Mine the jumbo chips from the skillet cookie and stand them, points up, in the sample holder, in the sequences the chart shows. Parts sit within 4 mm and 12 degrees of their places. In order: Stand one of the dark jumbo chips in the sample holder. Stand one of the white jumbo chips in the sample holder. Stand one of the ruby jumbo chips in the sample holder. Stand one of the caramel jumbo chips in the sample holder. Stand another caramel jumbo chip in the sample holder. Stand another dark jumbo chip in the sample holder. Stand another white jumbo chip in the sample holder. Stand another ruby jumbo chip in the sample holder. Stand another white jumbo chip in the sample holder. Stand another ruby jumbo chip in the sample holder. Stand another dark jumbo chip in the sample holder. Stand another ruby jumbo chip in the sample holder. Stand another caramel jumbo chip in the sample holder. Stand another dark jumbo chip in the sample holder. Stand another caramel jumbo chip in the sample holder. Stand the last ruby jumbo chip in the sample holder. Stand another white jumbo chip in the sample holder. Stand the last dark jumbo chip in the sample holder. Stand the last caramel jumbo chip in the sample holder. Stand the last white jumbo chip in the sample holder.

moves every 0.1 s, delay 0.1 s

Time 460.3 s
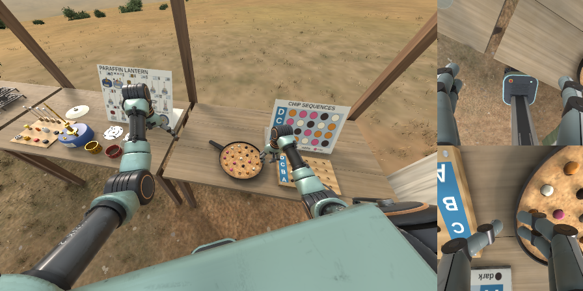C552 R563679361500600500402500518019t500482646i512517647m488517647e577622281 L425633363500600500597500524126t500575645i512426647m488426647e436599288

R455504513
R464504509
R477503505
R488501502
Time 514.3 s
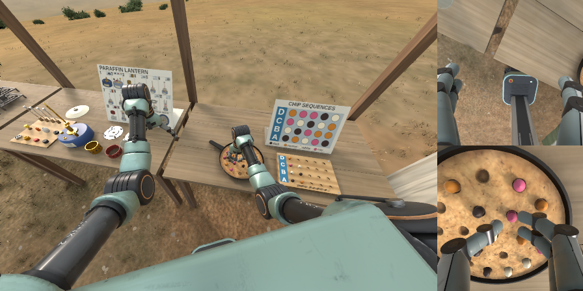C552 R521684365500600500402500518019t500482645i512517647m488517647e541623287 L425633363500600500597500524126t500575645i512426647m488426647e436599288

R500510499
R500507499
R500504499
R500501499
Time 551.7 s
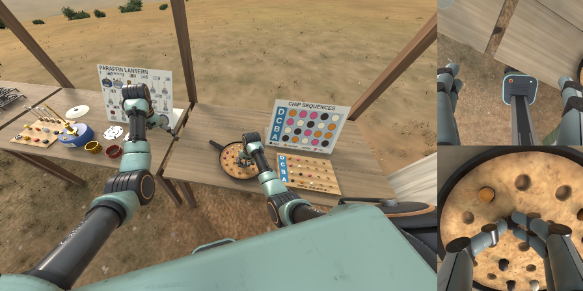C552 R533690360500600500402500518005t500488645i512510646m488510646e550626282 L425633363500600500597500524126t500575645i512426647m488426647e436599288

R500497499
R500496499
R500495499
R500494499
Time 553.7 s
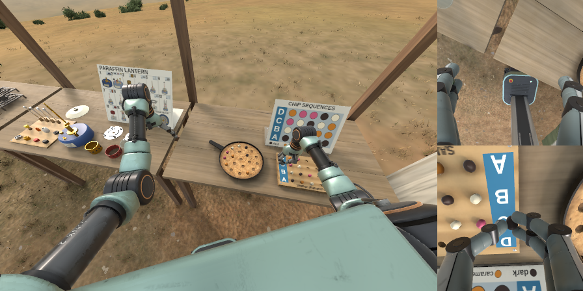C552 R591678358500600500402500518005t500488644i512510646m488510646e596613278 L425633363500600500597500524126t500575645i512426647m488426647e436599288

R555500496
R553502496
R550504497
R542504498
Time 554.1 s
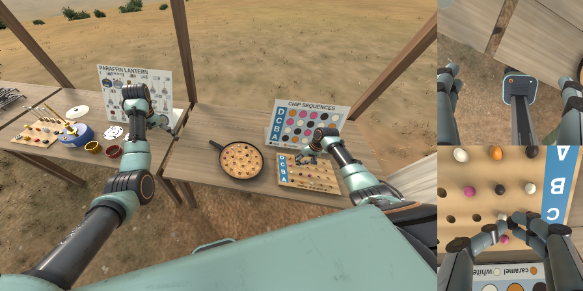C552 R615679357500600500402500518005t500488644i512510646m488510646e606605279 L425633363500600500597500524126t500575645i512426647m488426647e435599288

R529503497
R517501497
R507500498
hold
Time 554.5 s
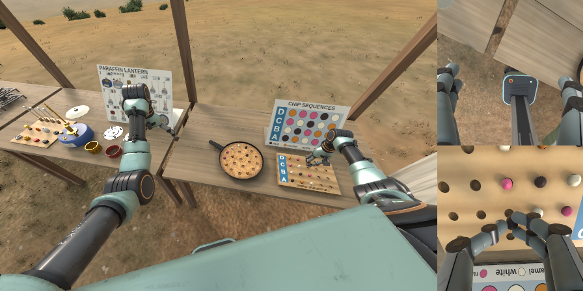C552 R628681357499600500402499518005t500488644i512510646m488510646e607602282 L425633363500600500597500524126t500575645i512426647m488426647e435599288

hold
hold
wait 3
R498497499
hold
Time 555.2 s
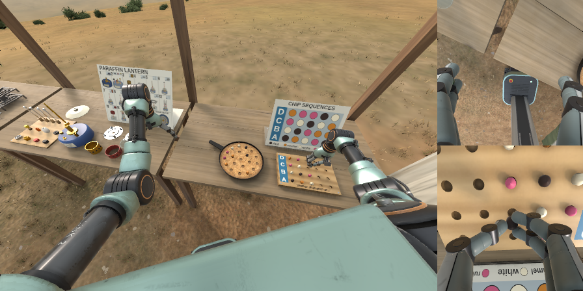C552 R629681357500600500402500518005t500488644i512510646m488510646e607602282 L425633363500600500597500524126t500575645i512426647m488426647e435599288

R499498498
hold
R500499499
R500503499
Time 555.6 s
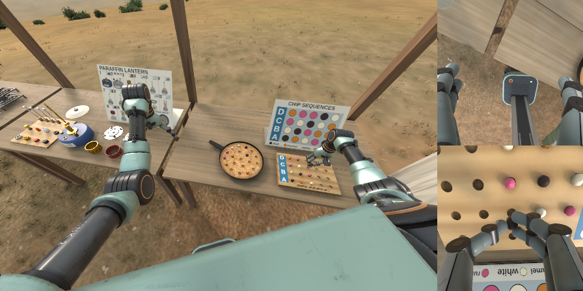C552 R629681357500600500402500518005t500488644i512510646m488510646e607602282 L425633363500600500597500524126t500575645i512426647m488426647e435599288

R499507498
R498511498
R498513499
R499512499
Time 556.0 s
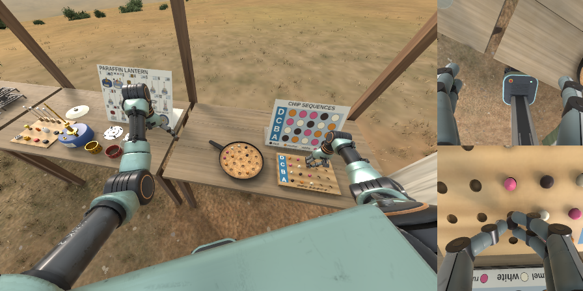C552 R629685357500600500402500518005t500488644i512510646m488510646e605603284 L425633363500600500597500524126t500575645i512426647m488426647e435599288

R499509499
R499506498
R500503498
hold
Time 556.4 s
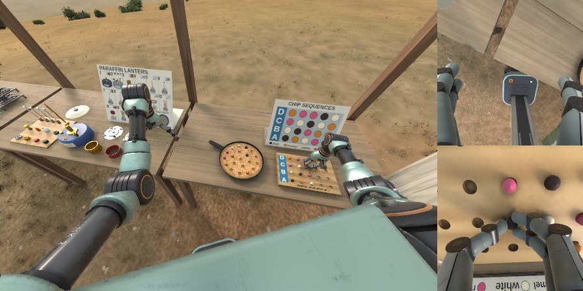C552 R629689357500600500402500518005t500488644i512510646m488510646e602604286 L425633363500600500597500524126t500575645i512426647m488426647e435599288

R499499499
hold
hold
Rt500506498i500495498m500496498
Rt500502499i500498499m500498499
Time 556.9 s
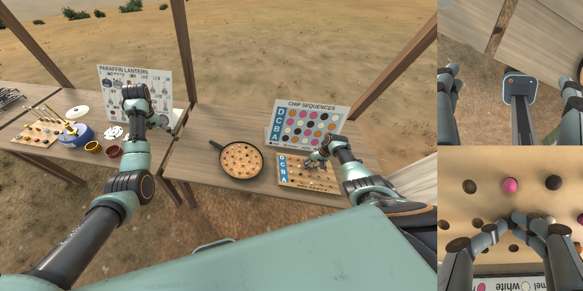C552 R629690357500600500402500518005t500488644i512510646m488510646e602604286 L425633363500600500597500524126t500575645i512426647m488426647e435599288

R499498498t500499500i500501500m500501500
Rt500498500i500502500m500502500
Rt500497500i500504500m500503500
Rt500496500i500504500m500504500
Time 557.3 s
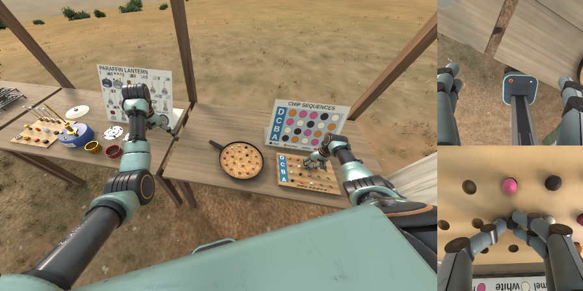C552 R629690357500600500402500518008t500486645i512511646m488511646e602604286 L425633363500600500597500524126t500575645i512426647m488426647e435599288

hold
Rt500499500i500503500m500504500
R499497499t500499500
R499493499
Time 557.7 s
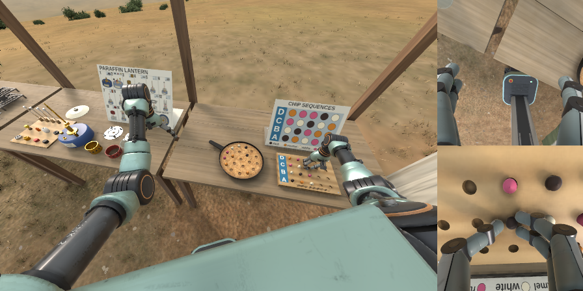C552 R629690357500600500402500518016t500483645i512515646m488515646e602604286 L425633363500600500597500524126t500575645i512426647m488426647e435599288

R499489498i500501500
R499483498
R497478499
R489477500
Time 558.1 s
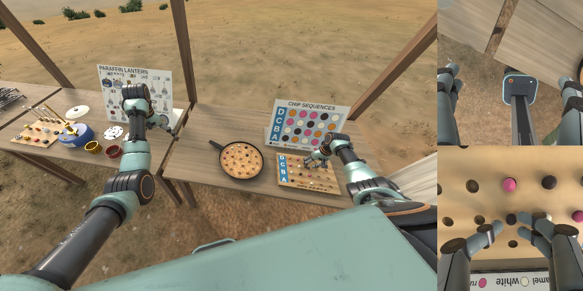C552 R629686357500600500402500518018t500482645i512517646m488517646e604603284 L425633363500600500597500524126t500575645i512426647m488426647e435599288

R479480501
R465487503
R454493506
R446497507
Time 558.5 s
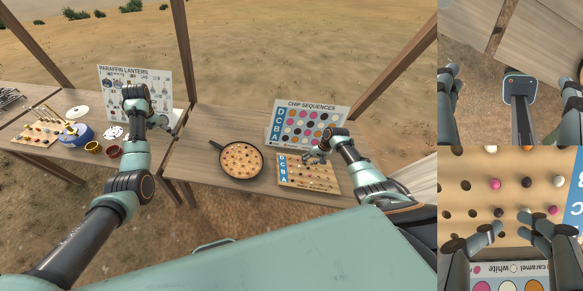C552 R620678358500600500402500518018t500482645i512517646m488517646e606603281 L425633363500600500597500524126t500575645i512426647m488426647e435599288

R443498507
R443499507
R444499507
R445499507
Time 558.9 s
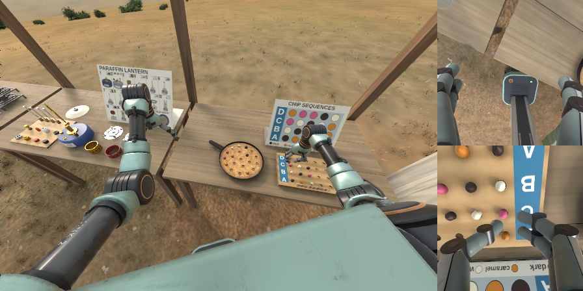C552 R597678361500600500402500518018t500482645i512517646m488517646e597611281 L425633363500600500597500524126t500575645i512426647m488426647e435599288

R444498507
R443498507
R444499507
R443499507
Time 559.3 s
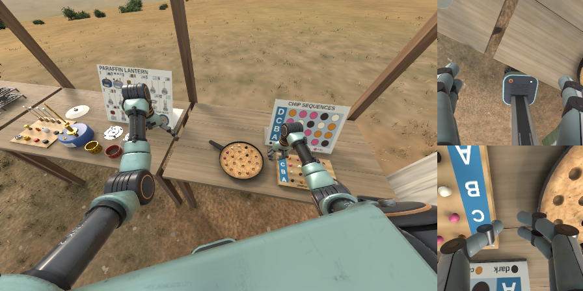C552 R574678365500600500402500518018t500482645i512517646m488517646e582619285 L425633363500600500597500524126t500575645i512426647m488426647e436599288

R444499506
R445498506
R445499507
R444499507
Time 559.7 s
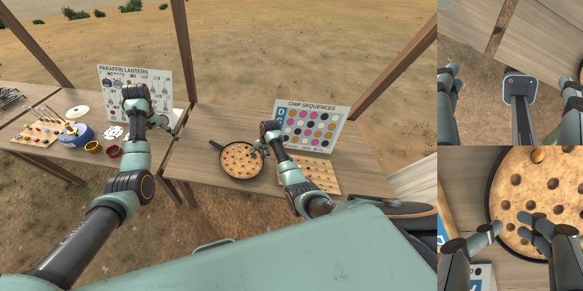C552 R550678368500600500402500518018t500482645i512517646m488517646e563622289 L425633363500600500597500524126t500575645i512426647m488426647e436599288

R444500507
R446501507
R445503507
R450504506
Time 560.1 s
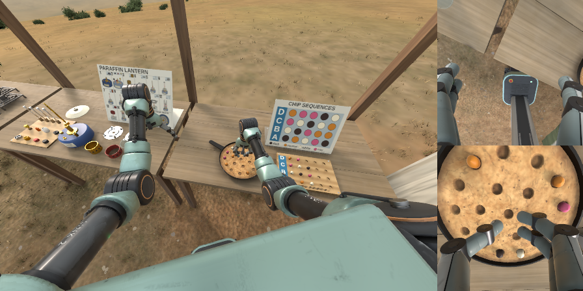C552 R527678372500600500402500518018t500482645i512517646m488517646e544620294 L425633363500600500597500524126t500575645i512426647m488426647e436599288

R455504505
R470503503
R482501501
R492500499
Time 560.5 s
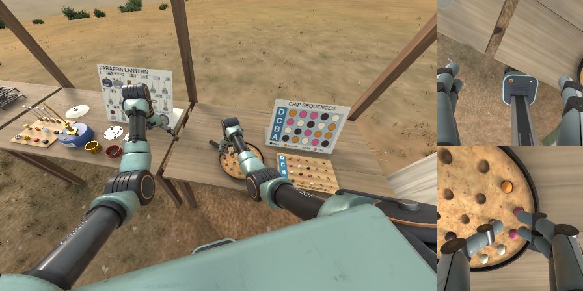C553 R508680374500600500402500518018t500482645i512517646m488517646e532614298 L425633363500600500597500524126t500575645i512426647m488426647e436599288

hold
hold
hold
hold
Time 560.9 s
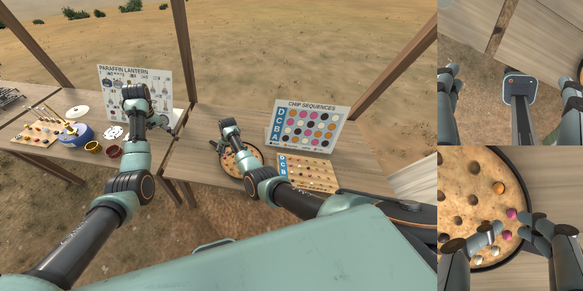C552 R506681374500600500402500518018t500482645i512517646m488517646e531613299 L425633363500600500597500524126t500575645i512426647m488426647e436599288

hold
R501499499
R502499499
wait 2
R500499499
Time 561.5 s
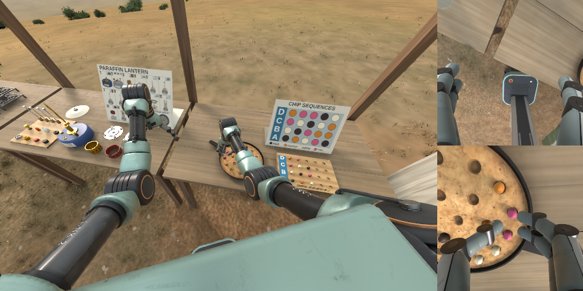C553 R506681374500600500402500518018t500482645i512517646m488517646e531613299 L425633363500600500597500524126t500575645i512426647m488426647e436599288

hold
R500501499
R500506499
R500510499
R500513499
R500513499
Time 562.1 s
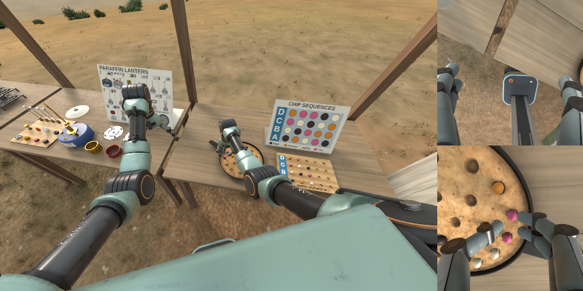C552 R506684375500600500402500518018t500482645i512517646m488517646e531612300 L425633363500600500597500524126t500575645i512426647m488426647e436599288

R500511498
R500507498
R500504498
R500502499
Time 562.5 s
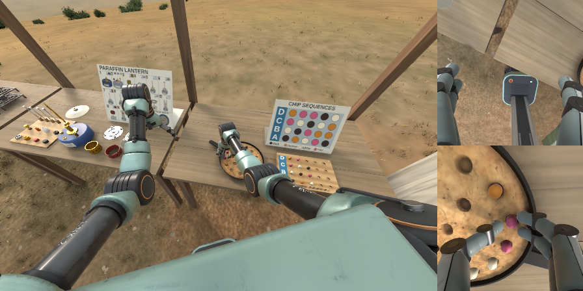C553 R506689374500600500402500518018t500482645i512517646m488517646e531611301 L425633363500600500597500524126t500575645i512426647m488426647e436599288

hold
hold
R501499498
Rt500504500i500496500m500496500
hold
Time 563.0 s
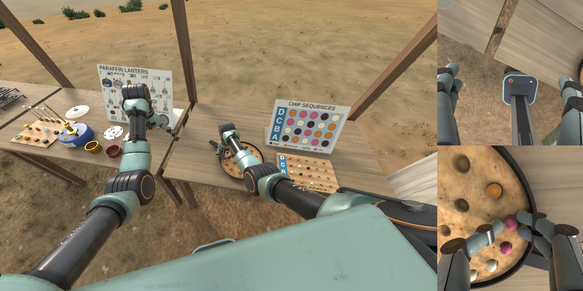C553 R506690375500600500402500518018t500482645i512517646m488517646e531611301 L425633363500600500597500524126t500575645i512426647m488426647e436599288

Rm500496500
Rt500504500i500496500m500496500
Ri500496500m500496500
Rt500501500i500496500m500496500
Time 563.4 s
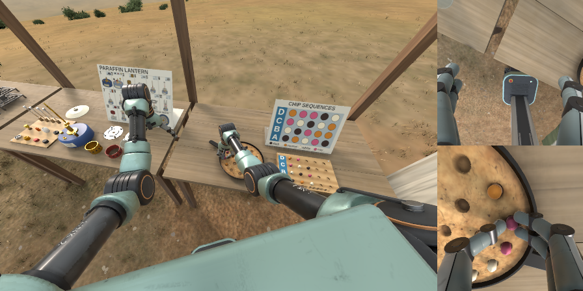C552 R506690375500600500402500518009t500487645i512513646m488513646e531611301 L425633363500600500597500524126t500575645i512426647m488426647e436599288

Ri500499500m500499500
Rt500505498i500497498m500497498
Rt500509496i500495497m500495497
Rt500509496i500494497m500494497
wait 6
R500497498
R500495498
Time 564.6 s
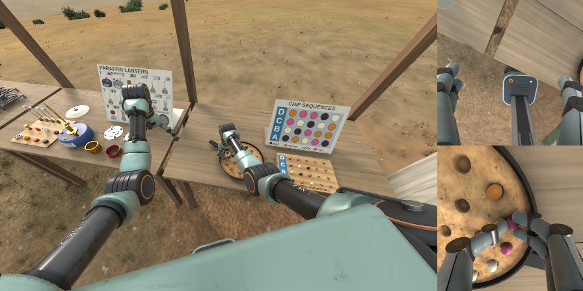C553 R506690375500600500402500518006t500488644i512511646m488511646e531611301 L425633363500600500597500524126t500575645i512426647m488426647e436599288

R500494498
R500494499
R500492499
R501489498
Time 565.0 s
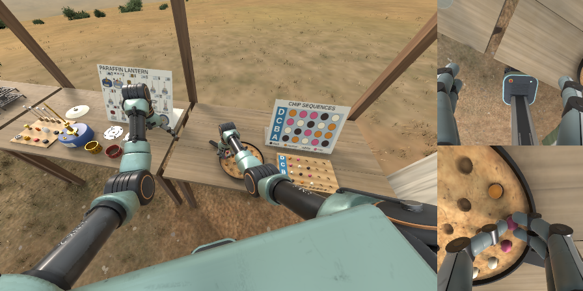C552 R506688375500600500402500518006t500488644i512511646m488511646e531611300 L425633363500600500597500524126t500575645i512426647m488426647e436599288

R506485496
R514481494
R526481490
R537484486
